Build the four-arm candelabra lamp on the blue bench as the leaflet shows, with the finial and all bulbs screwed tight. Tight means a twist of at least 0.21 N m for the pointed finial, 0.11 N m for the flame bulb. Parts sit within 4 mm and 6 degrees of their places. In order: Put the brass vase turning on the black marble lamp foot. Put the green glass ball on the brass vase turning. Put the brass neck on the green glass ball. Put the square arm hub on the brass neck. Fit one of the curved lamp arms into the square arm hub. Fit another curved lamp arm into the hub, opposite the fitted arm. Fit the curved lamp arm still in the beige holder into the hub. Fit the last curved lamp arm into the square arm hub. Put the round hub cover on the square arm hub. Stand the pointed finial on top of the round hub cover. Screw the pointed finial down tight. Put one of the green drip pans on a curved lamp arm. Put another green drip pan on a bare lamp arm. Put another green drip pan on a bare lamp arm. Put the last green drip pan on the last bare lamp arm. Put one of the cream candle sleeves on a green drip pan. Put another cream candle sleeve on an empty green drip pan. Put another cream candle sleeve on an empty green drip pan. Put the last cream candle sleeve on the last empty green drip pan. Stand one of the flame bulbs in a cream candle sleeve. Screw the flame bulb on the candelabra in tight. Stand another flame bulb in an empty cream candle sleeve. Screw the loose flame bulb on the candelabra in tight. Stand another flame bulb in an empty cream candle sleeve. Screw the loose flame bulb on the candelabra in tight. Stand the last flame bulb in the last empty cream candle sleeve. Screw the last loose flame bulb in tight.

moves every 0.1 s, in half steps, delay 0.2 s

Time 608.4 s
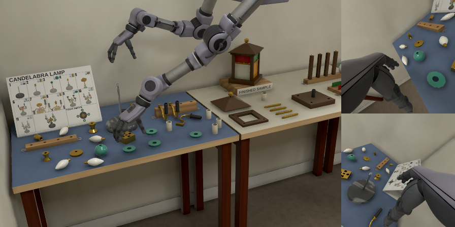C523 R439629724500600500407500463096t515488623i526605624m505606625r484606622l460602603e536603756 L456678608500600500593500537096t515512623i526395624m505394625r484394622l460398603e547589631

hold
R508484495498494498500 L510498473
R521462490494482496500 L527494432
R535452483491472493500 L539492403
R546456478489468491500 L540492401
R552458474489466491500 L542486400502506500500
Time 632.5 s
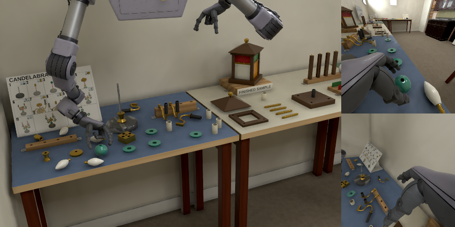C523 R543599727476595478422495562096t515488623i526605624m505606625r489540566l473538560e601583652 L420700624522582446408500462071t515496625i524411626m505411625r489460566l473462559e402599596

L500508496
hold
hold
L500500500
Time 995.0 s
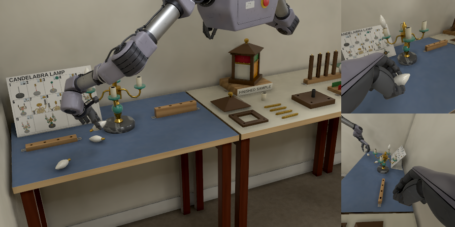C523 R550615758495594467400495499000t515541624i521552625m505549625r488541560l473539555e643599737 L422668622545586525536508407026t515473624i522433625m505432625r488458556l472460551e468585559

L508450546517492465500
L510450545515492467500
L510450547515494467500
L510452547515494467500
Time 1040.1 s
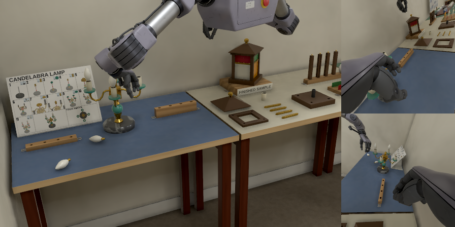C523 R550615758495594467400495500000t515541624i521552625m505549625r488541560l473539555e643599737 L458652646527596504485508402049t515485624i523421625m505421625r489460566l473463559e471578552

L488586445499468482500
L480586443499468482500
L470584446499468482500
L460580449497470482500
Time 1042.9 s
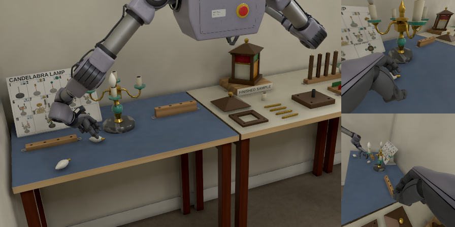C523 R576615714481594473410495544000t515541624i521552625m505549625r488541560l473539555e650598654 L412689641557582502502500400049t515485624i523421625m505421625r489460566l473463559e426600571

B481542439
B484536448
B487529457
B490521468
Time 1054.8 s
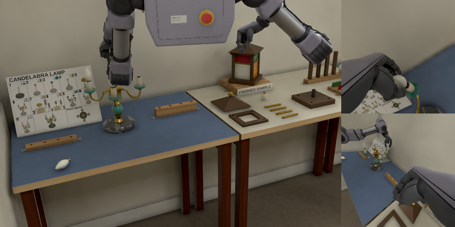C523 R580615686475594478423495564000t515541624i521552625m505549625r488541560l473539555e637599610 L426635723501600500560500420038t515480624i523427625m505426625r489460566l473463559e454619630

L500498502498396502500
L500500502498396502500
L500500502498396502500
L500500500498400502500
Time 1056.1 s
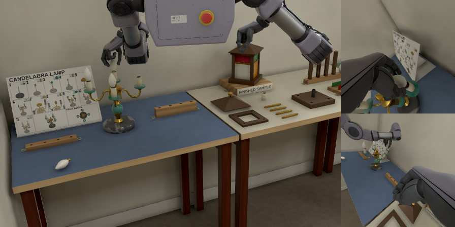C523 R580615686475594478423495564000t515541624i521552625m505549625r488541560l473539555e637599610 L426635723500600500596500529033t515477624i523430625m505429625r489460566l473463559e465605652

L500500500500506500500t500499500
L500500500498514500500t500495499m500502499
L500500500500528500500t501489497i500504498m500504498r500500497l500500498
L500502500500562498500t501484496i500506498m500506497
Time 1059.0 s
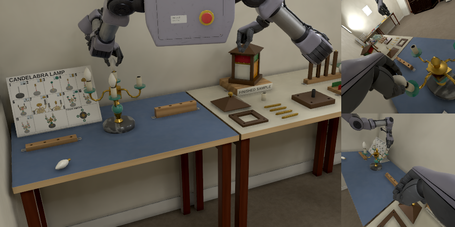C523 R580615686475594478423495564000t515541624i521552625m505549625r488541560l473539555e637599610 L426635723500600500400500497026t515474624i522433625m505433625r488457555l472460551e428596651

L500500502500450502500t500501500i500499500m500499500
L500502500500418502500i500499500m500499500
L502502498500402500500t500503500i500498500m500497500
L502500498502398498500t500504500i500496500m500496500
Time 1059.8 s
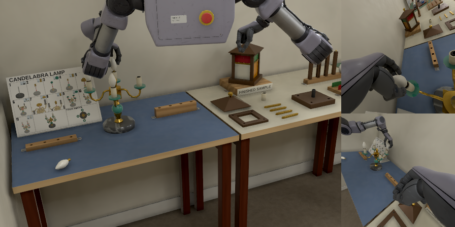C523 R580615686475594478423495564000t515541624i521552625m505549625r488541560l473539555e637599610 L426635723500600500455500411036t515479624i523428625m505428625r488457556l472460552e427612628

L500502500500396500500t500501500r500501505l500501505
L500500502500396502500r500501505l500501503
L500500500498396502500r500501505
L502500500498396502500r500501503l500500501
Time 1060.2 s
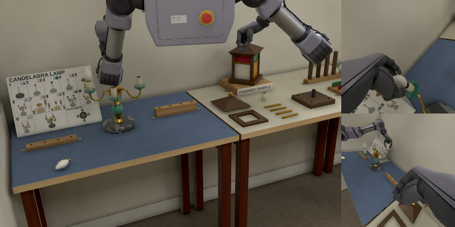C523 R580615686475594478423495564000t515541624i521552625m505549625r488541560l473539555e637599610 L426635723501600500528500404038t515480624i523427625m505427625r489459563l473462558e445619627

L500502500498396502500l500500501
L502502502498396502500
L500500502498398502500
L500500502498396502500
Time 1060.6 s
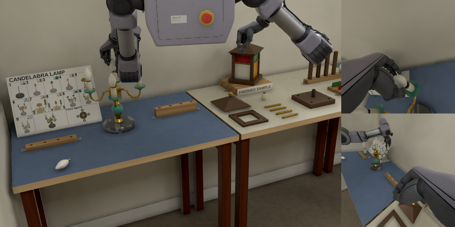C523 R580615686476594478423495564000t515541624i521552625m505549625r488541560l473539555e637599610 L426635723501600501585499448038t515480624i523427625m505427625r489460566l473462559e461617636

L500500500496394502500
L500500500496404502500
L500498498498438502500
L500498498
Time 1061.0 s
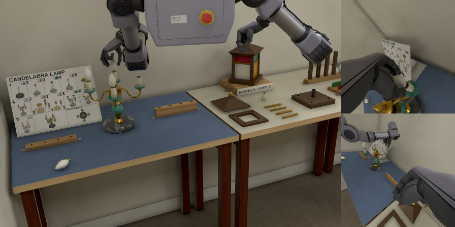C523 R580615686475594478423495564000t515541624i521552625m505549625r488541560l473539555e637599610 L425635724500600501598500518038t515480624i523427625m505427625r489460566l473462560e465607650

hold
hold
Lt500499500i500501500m500502500
Lt500496500i500504500m500505500
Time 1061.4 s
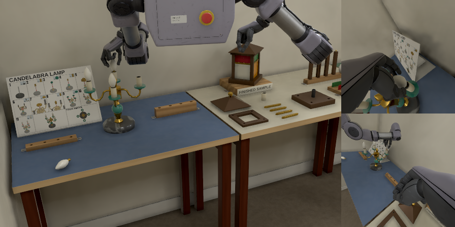C523 R580615686475594478423495564000t515541624i521552625m505549625r488541560l473539555e637599610 L425635723499600501596500529038t515480624i523427625m505427625r489460566l473462560e465605652

hold
L500500502500502498500t500496500i500504500m500505500
L500500500500504498500t500497500i500504500m500504500
L500500500500508500500t500497500i500504500
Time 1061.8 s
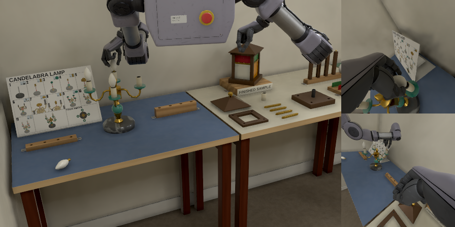C523 R580615686475594478423495564000t515541624i521552625m505549625r488541560l473539555e637599610 L425635723500600500596500528030t515476624i522431625m505432625r489460566l473462560e464605652

L500500500500514500500t500499500i500499500m500501499
L502502500500528500500t500495499i500501500m500503499r500500499l500500499
L500502500500562500500t501491498i500503499m500505498r500500497l500500497
L502502500500594500500t501490498i500504499
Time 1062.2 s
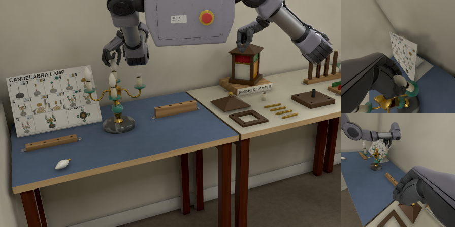C523 R580615686475594478423495564000t515541624i521552625m505549625r488541560l473539555e637599610 L425635724500600500599500517028t515475624i522432625m505433625r489460566l473462559e465607650

L500502498500608500500t500489498i500504499m500506498r500500497
L500500498500612502500t500488497i500504499m500507498r500500497l500500498
L500500498502614500500t500487497i500505499l500500498
L500500498502614500500t500486496i500507498m500509497r500500497l500500498
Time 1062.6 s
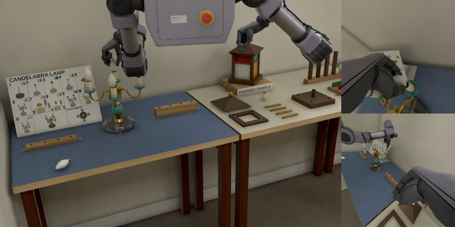C523 R580615686475594478423495564000t515541624i521552625m505549625r488541560l473539555e637599610 L426635724500600499585500447025t516474624i522434625m505433625r489460562l473462556e461616636

L500500498502612500500r500499497l500500498
L500500500500614500500
L498500500500612498500i500506499r500499498l500499498
L498500500500612498500
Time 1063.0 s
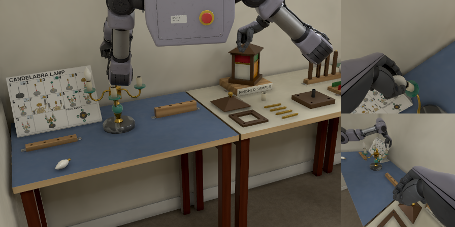C523 R580615686475594478423495564000t515541624i521552625m505549625r488541560l473539555e637599610 L426635723499600499518500402025t516474624i522434625m505434625r488459558l473462554e444619627

L498500498500614496500
L498500498500614496500t499485496r500499499l500499499
L498500500500614496500
L498500500500614498500
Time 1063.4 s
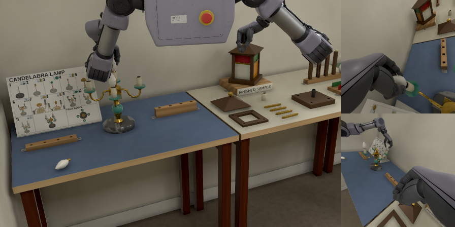C523 R580615686475594478423495564000t515541624i521552625m505549625r488541560l473539555e637599610 L426635723499600500441499419025t516474624i522435625m505434625r488458557l473461552e425610629

L496500500500614498500r500499499l500499499
L498498502500608498500
L500498502498568498500
L502498502498526500500
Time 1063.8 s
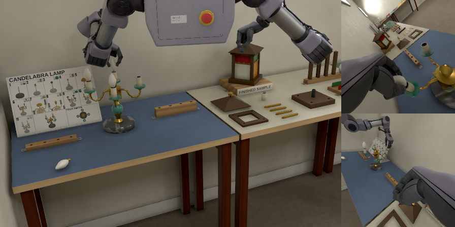C523 R580615686475594478423495564000t515541624i521552625m505549625r488541560l473539555e637599610 L426636723500600501401500487025t516474624i522435625m505434625r488457556l472460551e427598648

hold
L500498502
Lt499489498i500504499m500506498
Lt500496499i500501499m500502499
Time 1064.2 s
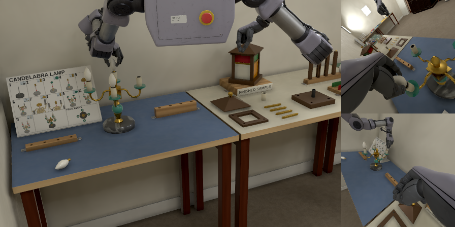C523 R580615686475594478423495564000t515541624i521552625m505549625r488541560l473539555e637599610 L426635723500600501400500499025t516474624i522435625m505434625r488457556l472460551e428596651

L500498502500496500500t500501500i500499500m500499500
L500498502500492500500
L500498502498482500500t500501500i500499500m500499500
L498500502498450500500i500499500
L498502500500416500500t500503500i500497500m500497500
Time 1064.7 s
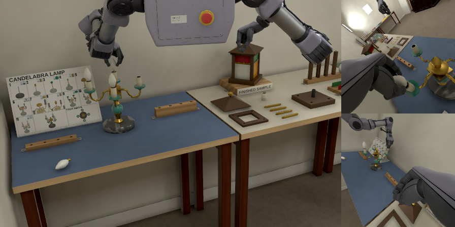C523 R580615686475594478423495564000t515541624i521552625m505549625r488541560l473539555e637599610 L426635723500600500400500492029t516476624i522433625m505432625r488457556l472460551e428597650

L500502496500400498500t500504500i500496500m500496500
L502500498500396498500t500503500i500496500
L502500502502396498500m500497500r500501502l500501501
L502502502502396500500t499500500r500501505l500501504
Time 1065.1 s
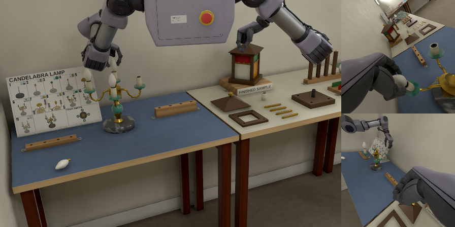C523 R580615686475594478423495564000t515541624i521552625m505549625r488541560l473539555e637599610 L426635723500600499432499427036t516479624i523428625m505428625r488457556l472460551e423607634

L502502500502394500500i500499500r500501505l500501504
L502500502500396500500r500501505l500501505
L500500502500396500500r500501505l500501504
L500500502500396502500r500501504l500501504
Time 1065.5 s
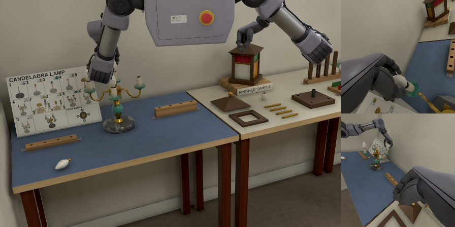C523 R580615686475594478423495564000t515541624i521552625m505549625r488541560l473539555e637599610 L426635723501600500491500400037t515479624i523427625m505427625r488458561l473461555e435616625

L500500500500394502500t500501500r500501503
L502500500498396502500r500501502
L500500502498396502500
L502500502498396502500
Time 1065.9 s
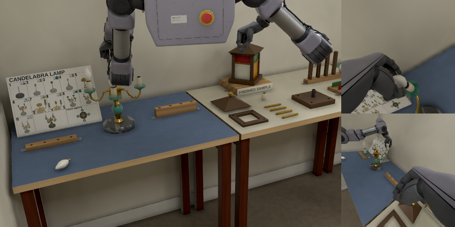C523 R580615686475594478423495564000t515541624i521552625m505549625r488541560l473539555e637599610 L426635723501600500561500421038t515480624i523427625m505427625r489460565l473462559e454619630

L500500500498394502500
L500500502498396502500
L500500502498396502500
L500498500498404502500
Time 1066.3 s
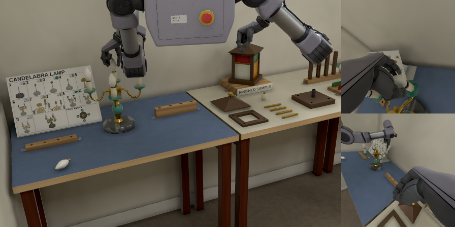C523 R580615686475594478423495564000t515541624i521552625m505549625r488541560l473539555e637599610 L425636723501600501599499483038t515480624i523427625m505427625r489460566l473462559e464613643

L500498498498438500500
L500498498498474500500
hold
hold
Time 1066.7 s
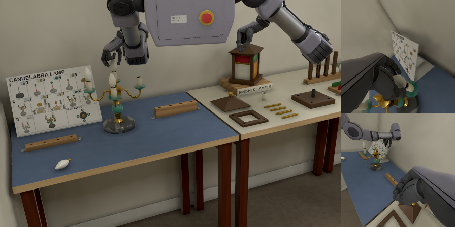C523 R580615686475594478423495564000t515541624i521552625m505549625r488541560l473539555e637599610 L425635723500600501596500529038t515480624i523427625m505427625r489460566l473462559e464605652

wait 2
L500500502t500497500i500503500m500504500
Lt500496500i500504500m500505500
L498500502500502500500t500496500i500504500m500505500
Lt500496500i500504500m500505500
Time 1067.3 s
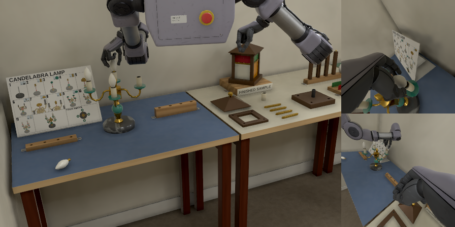C523 R580615686475594478423495564000t515541624i521552625m505549625r488541560l473539555e637599610 L425635724500600500596500529035t515479624i523428625m505429625r489460566l473462559e464605653

L500500498500504500500i500504500m500503500
L500500498500506500500t500499500i500501500m500501499
L500500500500514500500t501493498i500502499m500504498r500500498l500500499
L500502500500528500500t501487497i500504499m500506498r500500497l500500497
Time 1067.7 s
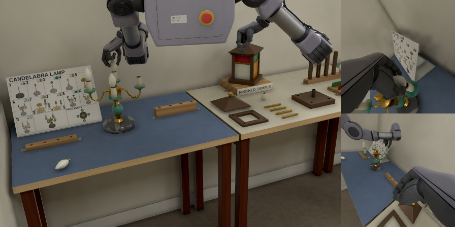C523 R580615686475594478423495564000t515541624i521552625m505549625r488541560l473539555e637599610 L425635724500600500596500527028t515476624i522433625m505433626r489460566l473462559e464605652

L502502500500562500500t501486497i500505499m500507498
L502500500500594500500t500486497i500506499m500508498r500500497
L500502500500610500500m500509497r500500497l500500498
L500502500502612500500i499507498l500500498
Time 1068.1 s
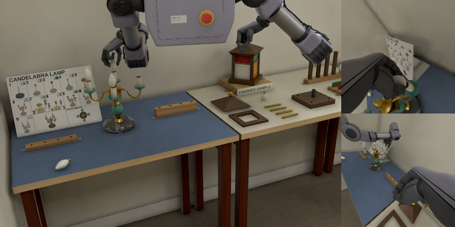C523 R580615686475594478423495564000t515541624i521552625m505549625r488541560l473539555e637599610 L426635724500600500600500495025t516474624i522434625m505433625r489460563l473462556e464612643

L500502498502614500500r500500497l500500498
L500500498502614500500t500486496i500505498l500499498
L500500498500616500500r500499497l500499498
L500500498500614500500
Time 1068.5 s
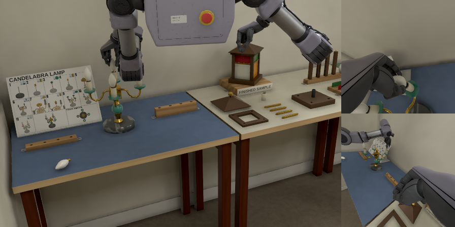C523 R580615686475594478423495564000t515541624i521552625m505549625r488541560l473539555e637599610 L426635724500600500565500424025t515474624i522435625m505434625r489460560l473462554e454619630

L500500500500612498500r500499498l500499498
L498500500500612498500
L498500500500612496500
L498500498500614496500i500505499r500498499l500499499
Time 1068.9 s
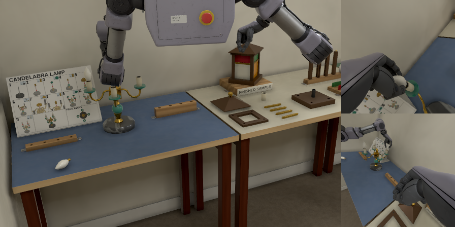C523 R580615686475594478423495564000t515541624i521552625m505549625r488541560l473539555e637599610 L426636723499600499488499401025t515474624i522435624m505434625r488459557l472461552e433615626

L498500500500612496500
L498500500500612498500
L496500500500614498500
L498498500500606498500
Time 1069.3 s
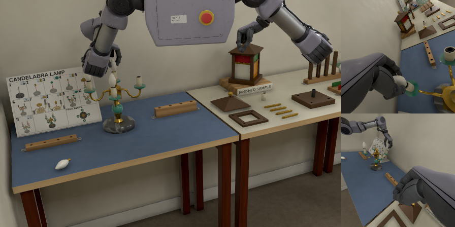C523 R580615686475594478423495564000t515541624i521552625m505549625r488541560l473539555e637599610 L426636723499600500419499441025t515474624i522435624m505434625r488457556l472460551e424605638

L500498502498568498500
hold
hold
hold
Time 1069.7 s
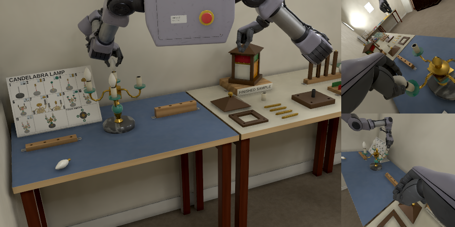C523 R580615686475594478423495564000t515541624i521552625m505549625r488541560l473539555e637599610 L426636723500600501400500498025t516474624i522435624m505434625r488457556l472460551e428596651

Lt499493499i500503500m500504499
L498498502498498500500t500499500i500501500m500501500
L498498502500492500500t500501500i500499500m500499500
L498500502500482500500
L498500502498450500500t500501500i500499500m500499500
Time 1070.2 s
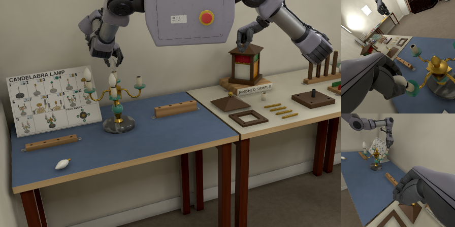C523 R580615686475594478423495564000t515541624i521552625m505549625r488541560l473539555e637599610 L426636723500600500400500497026t516475624i522434625m505433626r488457556l472460551e428596651

L500500500498416500500i500499500m500499500
L502502498500400498500t500504500i500497500m500496500
L502502498502396498500i500497500
L502500500502398498500t500502500
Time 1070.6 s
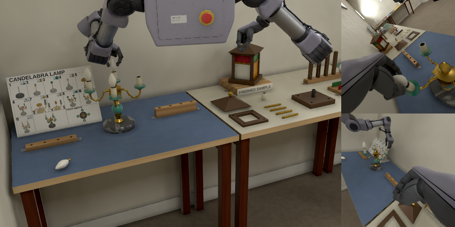C523 R580615686475594478423495564000t515541624i521552625m505549625r488541560l473539555e637599610 L425636723499600500410499456030t516476624i522432625m505432625r488457556l472460551e424605638

L502500502500398500500t499500500i500498500m500497500r500502504l500501504
L500500502500396500500t499500500i500498500r500501505
L500500502502396500500r500501505l500501504
L500500500500396500500r500501506l500501504
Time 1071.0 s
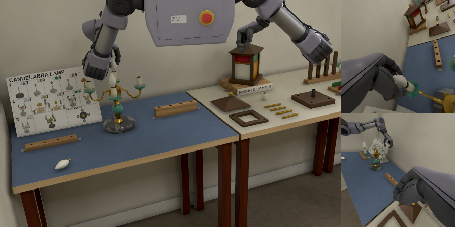C523 R580615686475594478423495564000t515541624i521552625m505549625r488541560l473539555e637599610 L426636723500600500463499407036t516479624i523428625m505428625r488458558l472460553e430614626

L500502500500396500500i500499500l500501504
L500500502500396502500t500501500r500501504l500501504
L500500502498396502500l500501502
L502500502498398502500
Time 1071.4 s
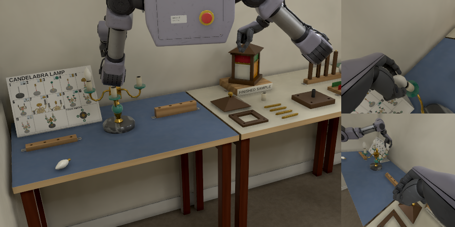C523 R580615686475594478423495564000t515541624i521552625m505549625r488541560l473539555e637599610 L425636723501600501537500407038t515479624i523427625m505427625r489459564l473462558e450619628

L500500502498396502500
L500500502498396502500
L500500502498396502500
L500500500498394500500
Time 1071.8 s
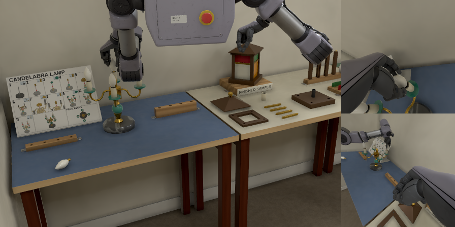C523 R580615686476594478423495564000t515541624i521552625m505549625r488541560l473539555e637599610 L425636723501600501590500456038t515480624i523426625m505427625r489460566l473462559e463615639

L500498500498402500500
L500496500498436502500
hold
L502502498
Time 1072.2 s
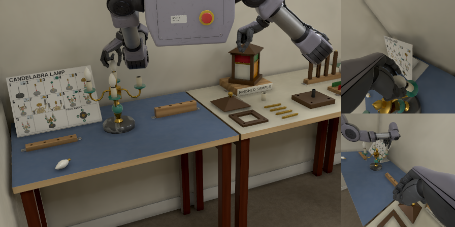C523 R580615686475594478423495564000t515541624i521552625m505549625r488541560l473539555e637599610 L425636724500600501597499524038t515480624i523426625m505427625r489460566l473462559e464605652

hold
Lt500499500i500501500m500502500
Lt500496500i500504500m500505500
Lm500505500
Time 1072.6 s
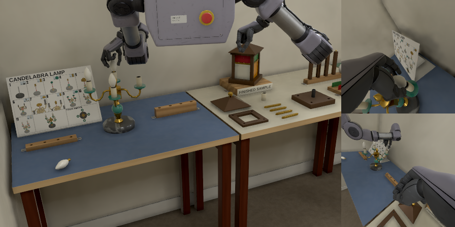C523 R580615686475594478423495564000t515541624i521552625m505549625r488541560l473539555e637599610 L425636724500600500596500529038t515480624i523426625m505427625r489460566l473462559e464605652

Lt500496500i500504500m500505500
L500500500500502500500t500497500i500504500m500504500
L500500498500504500500t500497500i500504500
L500500498500506500500t500499500i500499500m500502499
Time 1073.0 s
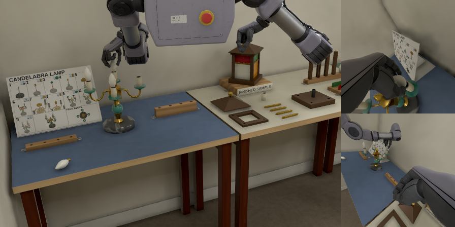C523 R580615686475594478423495564000t515541624i521552625m505549625r488541560l473539555e637599610 L425636724500600500596500528030t515476624i522431625m505432626r489460566l473462559e464605652

L500500500500514500500t500493498i500501499m500504498r500500499l500500499
L500502500500528500500t501487497i500504499m500507497r500500497l500500497
L500502500500562500500t501486496i500506498m500508497
L500500500500592500500t500486497i500506499r500500497
